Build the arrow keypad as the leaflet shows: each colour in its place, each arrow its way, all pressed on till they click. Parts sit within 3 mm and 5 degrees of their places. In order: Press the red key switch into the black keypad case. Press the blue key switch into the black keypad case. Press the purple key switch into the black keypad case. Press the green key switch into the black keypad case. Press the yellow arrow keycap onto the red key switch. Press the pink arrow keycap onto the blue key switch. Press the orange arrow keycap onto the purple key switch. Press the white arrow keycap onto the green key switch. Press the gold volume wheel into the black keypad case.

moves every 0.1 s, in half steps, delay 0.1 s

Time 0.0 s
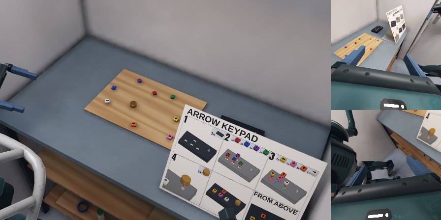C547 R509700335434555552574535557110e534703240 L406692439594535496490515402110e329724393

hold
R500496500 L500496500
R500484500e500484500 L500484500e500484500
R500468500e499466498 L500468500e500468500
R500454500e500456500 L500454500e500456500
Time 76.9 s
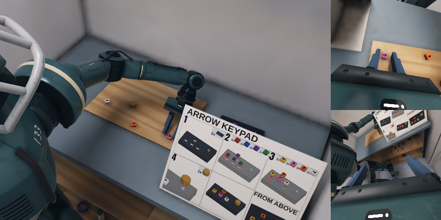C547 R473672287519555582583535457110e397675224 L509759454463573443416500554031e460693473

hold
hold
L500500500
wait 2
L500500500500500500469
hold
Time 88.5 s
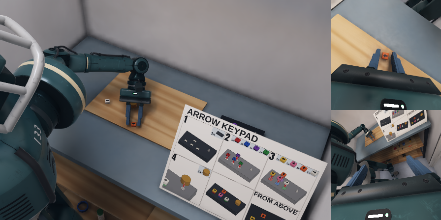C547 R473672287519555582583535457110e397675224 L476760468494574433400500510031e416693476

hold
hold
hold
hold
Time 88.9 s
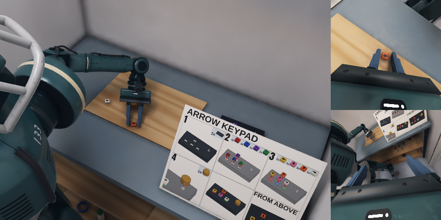C547 R473672287519555582583535457110e397675224 L476760468493574433400500510025e416693476

hold
hold
L500492500
L503476500
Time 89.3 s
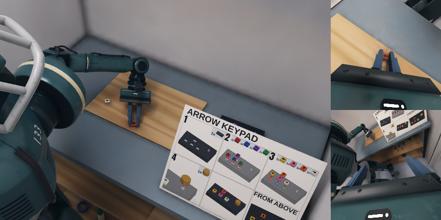C547 R473672287519555582583535457110e397675224 L476760468493574433400500510017e416693476

L517458500500494500500
L541444500499484499500e505484510
L565448501499474499500
L579468501500468500500
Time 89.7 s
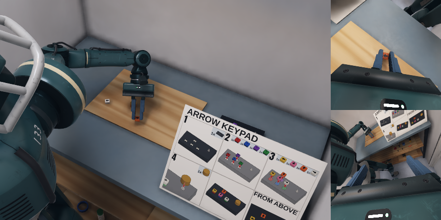C547 R473672287519555582583535457110e397675224 L482750468499574433400500502017e415690477

L584486502500464500500
L585496503500462500500
L584498502501462499500
L586498502501462499500
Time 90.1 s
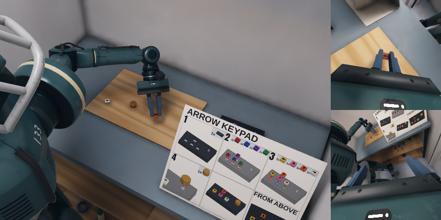C547 R473672287519555582583535457110e397675224 L500747468515574434403499477017e422692478

L584498502501462499500
L585498503501462499500e531504502
L585498503501462499500e533500503
L585498503501462499500
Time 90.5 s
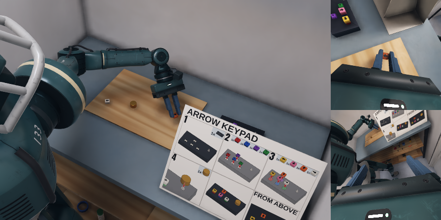C547 R473672287519555582583535457110e397675224 L517747468533574441413500451017e428694478

L585498503501462499500
L584498502501464499500
L584496502501464499500
L584496502500462500500
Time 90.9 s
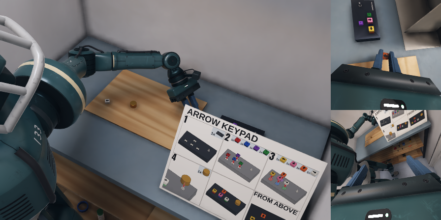C547 R473672287519555582583535457110e397675224 L535746469547574452429500430017e436694478

L588498503500462500500
L592500504501464499500
L586504505501472499500
L577508503501482499500
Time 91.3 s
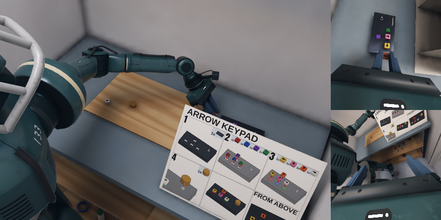C547 R473672287519555582583535457110e397675224 L554746469558574465449499414017e447693477

L558510503
L535506500
L517504500
hold
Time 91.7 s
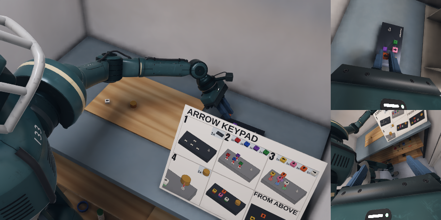C547 R473672287519555582583535457110e397675224 L565747469560574469454500411017e459695473

hold
hold
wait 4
L517502494
L529506486
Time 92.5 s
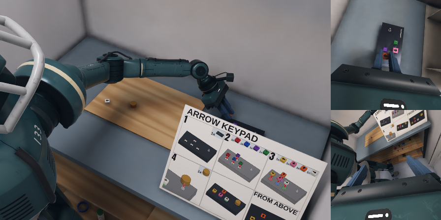C547 R473672287519555582583535457110e397675224 L565748469560574469454500411017e460695473

L534514485501498501500
L525522488
L514522494
L504518498
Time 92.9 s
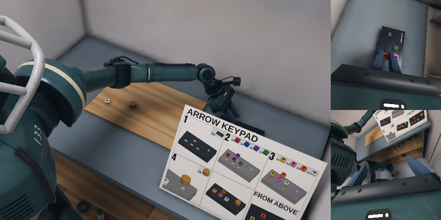C547 R473672287519555582583535457110e397675224 L572750467560574469454500411017e466697468

L499516499
L499516499
hold
hold
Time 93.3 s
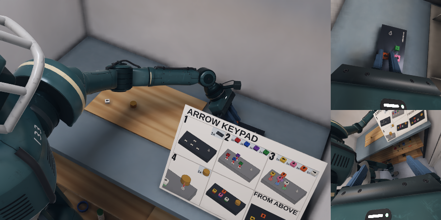C547 R473672287519555582583535457110e397675224 L572753466560574470454501411017e467699466

hold
L500518500
L500530500
L497538500
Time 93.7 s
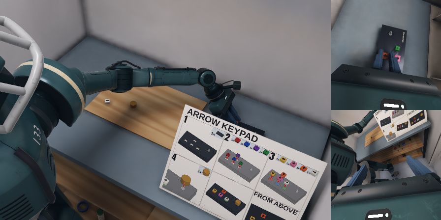C547 R473672286519554582583535457110e397675224 L572753466561573469454501411017e467699466

L497544500500500503500
L497546500
L497544500
L497534500
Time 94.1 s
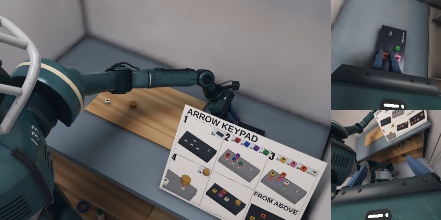C547 R472672286519554582583535457110e397675224 L572754466562572469454501411017e468700465

L497524500
L500514500
L500506500e502490507
L500504500
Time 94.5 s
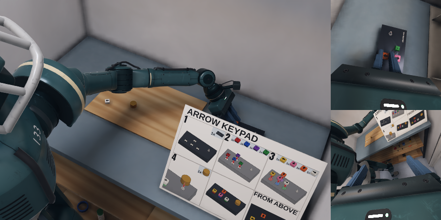C547 R473672286519555582583535457110e397675224 L572754466561573469454500411017e467700466

hold
hold
L499504501501500501510
L499504501501500501507
hold
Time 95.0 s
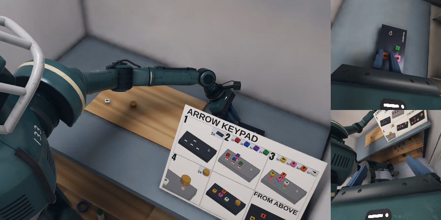C547 R473672287519555582583535457110e397675224 L572754466560574469454500411018e467698467

hold
L497490500
L496474502
L478460509500508500500
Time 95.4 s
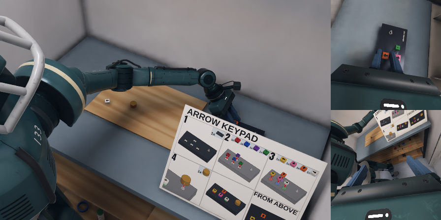C547 R473672287519555582583535457110e397675224 L572754466560574470454500411024e467698467

L451456517499522501500
L430466525499536501500
L416484525499550501500
L410498525501558501500
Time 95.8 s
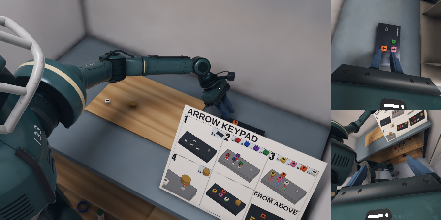C547 R473672287519555582583535457110e397675224 L563746470555574461442500418024e461693473

L409500524501560501500
L406500524500562503500
L406500524500562503500
L407502525500560503500
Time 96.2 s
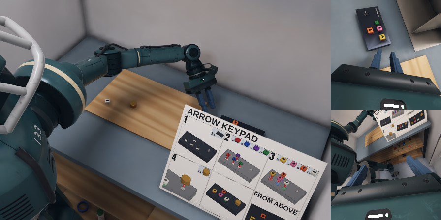C547 R473672287519555582583535457110e397675224 L544745475533576444414500449024e458690476

L406502527501560501500
L406502527501562501500
L407502525501562501500
L407500525501562501500
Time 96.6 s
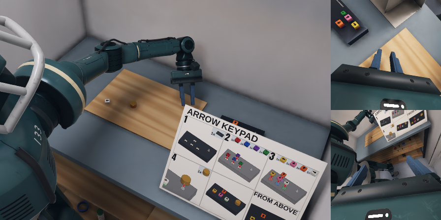C547 R473672287519555582583535457110e397675224 L525746481507577436400501490024e459687477

L407502525501560501500
L407502525501560501500
L407500525503562500500e472470521
L409500524503560500500e467462524
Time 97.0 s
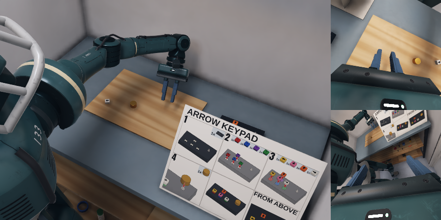C547 R473672287519555582583535457110e397675224 L505746486479578441406501534024e456683479

L409500524501560501500
L409502524501560501500
L407504525500560500500
L406504527500560500500
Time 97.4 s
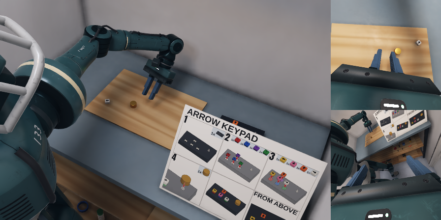C547 R473672287519555582583535457110e397675224 L486747491456579457430500571024e448676484

L406502527501560499500
L413500525501556499500e421510499
L421500522500550500500e426516494
L440500517500538500500e442514492
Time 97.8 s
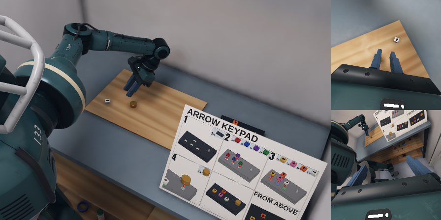C547 R473672287519555582583535457110e397675224 L467747497444580479466500594024e431676485

L462500511500526500500e460510493
L482500505500514500500e481508496
L492502503
hold
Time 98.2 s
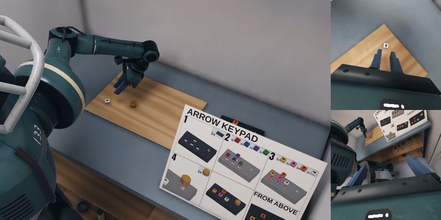C547 R473672287519555582583535457110e397675224 L458747500442581492486500599024e422679483

hold
L499500499
hold
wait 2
L490510499500500500507
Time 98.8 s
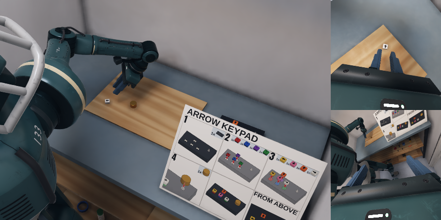C547 R473672287519555582583535457110e397675224 L457747500441581492486500599024e422679483

L480522498
L467536494500498500500
L460544493500496500500
L464544494
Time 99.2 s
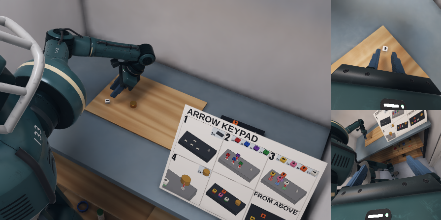C547 R473672287519555582583535457110e397675224 L453751499441581492486500599031e419680482

L474538498
L486526498
L491516497
hold
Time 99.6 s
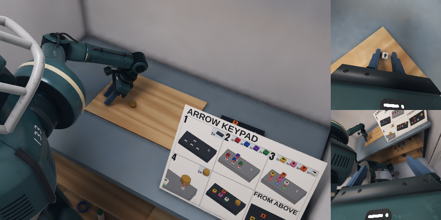C547 R473672287519555582583535457110e397675224 L447759498441580491485500599031e416683481

L499504501
hold
L500500500
hold
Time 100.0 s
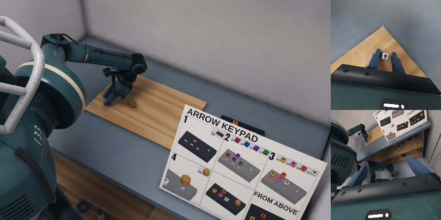C547 R473672287519555582583535457110e397675224 L447760498442581491485500599031e416683480

hold
hold
L500500500500500500469
hold
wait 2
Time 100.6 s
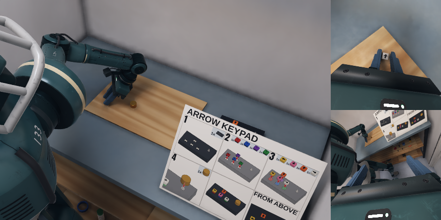C547 R473672287519555582583535457110e397675224 L447760498442581491485500599019e416683480

hold
hold
L500490500
L501474499
L517456494500490500500
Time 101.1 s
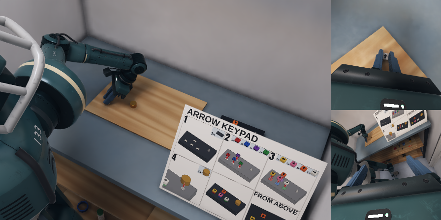C547 R473672287519555582583535457110e397675224 L447760498442581491485500599017e416683480

L541442486500476500500
L564446478500462500500
L578468472500454503500
L585488471499448501500e564514505
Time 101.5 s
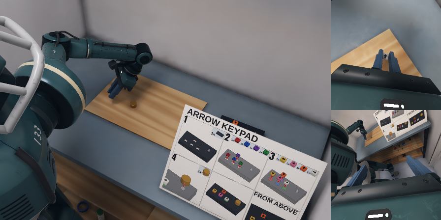C547 R473672287519555582583535457110e397675224 L455749495444581482469500595017e418682481

L588496471500446500500e562508504
L587498472501448499500e558496505
L587500472501448499500e550492503
L587500472501446499500e547488503
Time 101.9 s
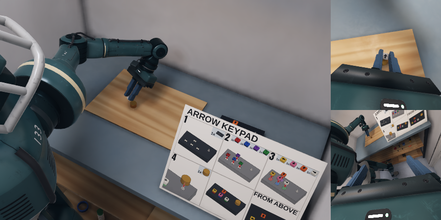C547 R473672287519555582583535457110e397675224 L473747489454580462436500577017e432684482

L587500472501446499500e541492500
L587500472501446499500e535502498
L587500472500446497500e525510494
L588500471500446497500
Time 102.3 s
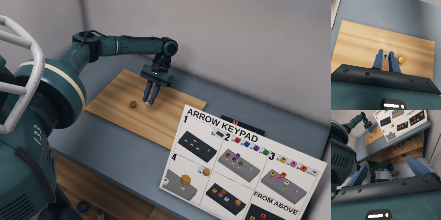C547 R473672287519555582583535457110e397675224 L491747483472580447412499547017e441682483

L587500472501446499500
L587500472501446499500
L585500471501448499500
L587500469501446499500
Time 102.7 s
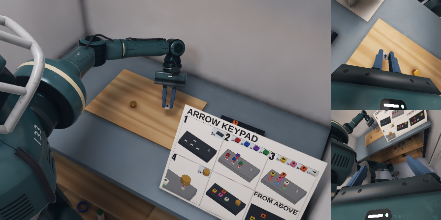C547 R473672287519555582583535457110e397675224 L510747477494580441400500509017e446685481

L587500472501446499500
L587500472501446499500
L587502472501448499500
L587502472501446499500
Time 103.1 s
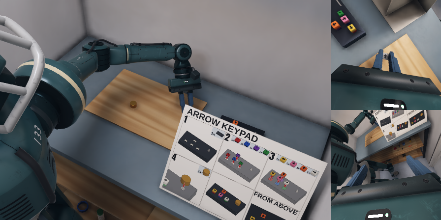C547 R473672287519555582583535457110e397675224 L528746471517581443405500470017e449689479

L587500472500446497500
L587498472501446499500
L587500472501446499500
L588502473501448499500
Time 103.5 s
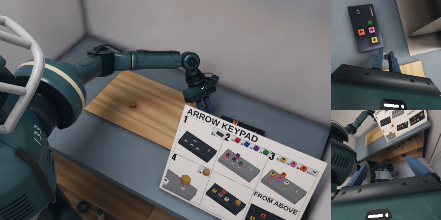C547 R473672287519555582583535457110e397675224 L547746465538580454423499436017e453692476

L590504472501450499500
L587506472501458499500
L578508475501474499500
L560510480503488500500
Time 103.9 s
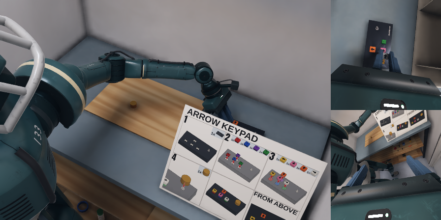C547 R473672287519555582583535457110e397675224 L565747459551580469450499414017e462695471

L538508486
L517506494
L507502498
hold
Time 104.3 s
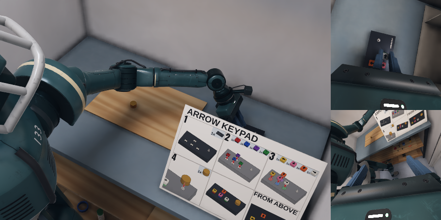C547 R473672287519555582583535457110e397675224 L575748455553580473454500411017e471697465

hold
hold
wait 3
L503510497
L505520494
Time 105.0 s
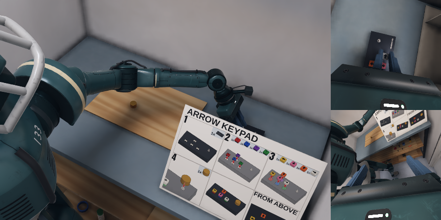C547 R473672287519555582583535457110e397675224 L575748455553581473454500411017e471697465

L505522494
L503518500
L500516500
L500514500
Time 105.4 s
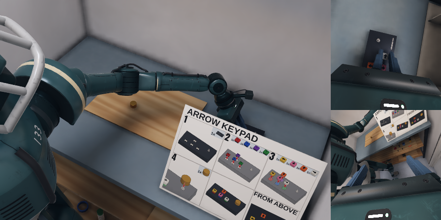C547 R473672287519555582583535457110e397675224 L576752455553581473454500411017e472699463

L500512500
hold
hold
L499518501
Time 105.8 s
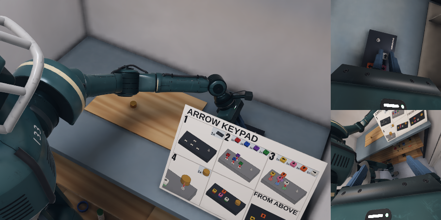C547 R473672286519554582583535457110e397675224 L576753454553580473454500411017e473700462

L497530500
L497538500
L499544501
L497544500
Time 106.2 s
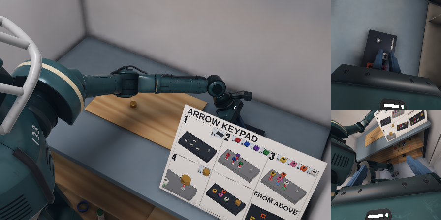C547 R472672286519554582583535457110e397675224 L576753454555579472454501411017e473700462

L497542500
L497534500
L497524500
L497514500
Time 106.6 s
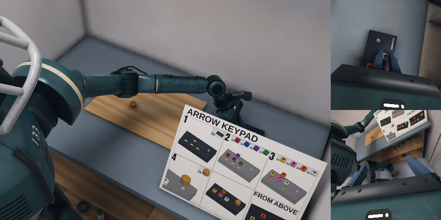C547 R472672286519554582583535457110e397675224 L576753454555579472454501411017e473700461

L497506500
L499504501
hold
hold
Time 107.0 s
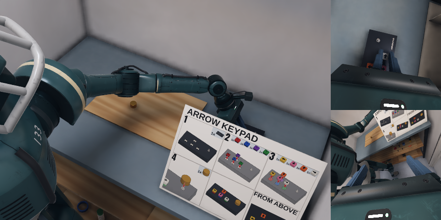C547 R473672287519555582583535457110e397675224 L576754454553580473454500411017e473700462

L497504500501500501510
L497504500500500503507
hold
L501498501500500500500
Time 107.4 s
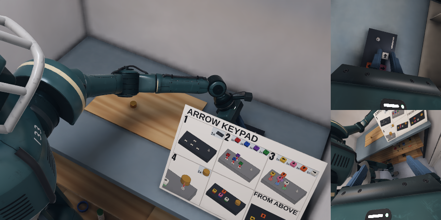C547 R473672287519555582583535457110e397675224 L576754454553580473454500411024e472700462

L499490501
L496476504
L479464511500498500500
L457458520499496499500
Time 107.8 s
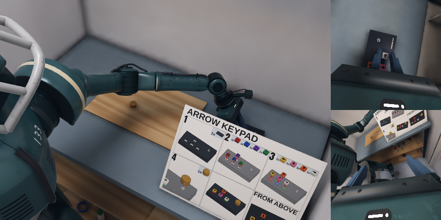C547 R473672287519555582583535457110e397675224 L575751455553580473454500411024e472699463

L434464526500494497500
L422482525500492497500e414484548
L414498524497490497500e403516524
L406506530497488497500e396528512
